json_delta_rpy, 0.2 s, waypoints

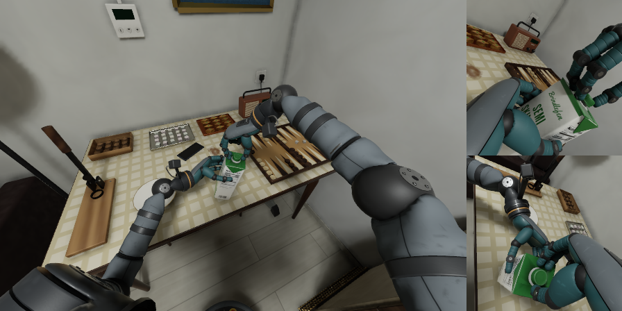R 482 158 240, 1 2 -100, -11 99 2, 30, tips 15 24 125, 24 68 126, 6 70 125, -10 41 66, -22 39 60. L 479 183 163, 35 -90 -27, -93 -35 -5, 62, tips 15 -8 125, 21 -85 125, 5 -86 126, -12 -87 122, -27 -86 109. Camera 132 32 582, 69 27 -68, 36 -93 0

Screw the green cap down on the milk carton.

{"right": {"position": {"x": -1.7, "y": -2.4, "z": -3.8}, "rotation": {"roll": -0.8, "pitch": 0.4, "yaw": -0.1}, "grip": 0.25, "thumb": {"thumb_x": 0.0, "thumb_y": 1.0, "thumb_z": 0.0}, "index": {"index_x": 0.0, "index_y": -6.0, "index_z": 0.0}, "middle": {"middle_x": 0.0, "middle_y": -5.0, "middle_z": 0.0}, "little": {"little_x": 0.5, "little_y": 0.0, "little_z": -0.6}}, "left": {"position": {"x": 0.1, "y": 0.5, "z": -3.8}, "rotation": {"roll": 0.1, "pitch": 0.6, "yaw": -0.1}, "grip": 0.49, "thumb": {"thumb_x": -1.8, "thumb_y": -16.3, "thumb_z": -1.2}, "index": {"index_x": -0.5, "index_y": 6.1, "index_z": 0.0}, "middle": {"middle_x": 0.0, "middle_y": 3.8, "middle_z": -0.6}, "ring": {"ring_x": -0.2, "ring_y": 2.0, "ring_z": 0.0}, "little": {"little_x": 0.2, "little_y": 4.4, "little_z": 0.9}}}
